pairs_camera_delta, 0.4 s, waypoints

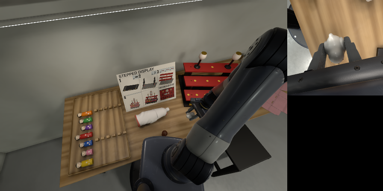R 294 129 742, -34 60 72, -26 -80 54, 39. Base. Head 6 57. Camera 825, 0 -54 -84

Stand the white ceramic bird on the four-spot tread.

position x=+66 y=-104 z=-12 rotation rx=-0.1 ry=+15.6 rz=+20.7 grip=-10 | base forward=+0 left=+0 turn_left=+0.0
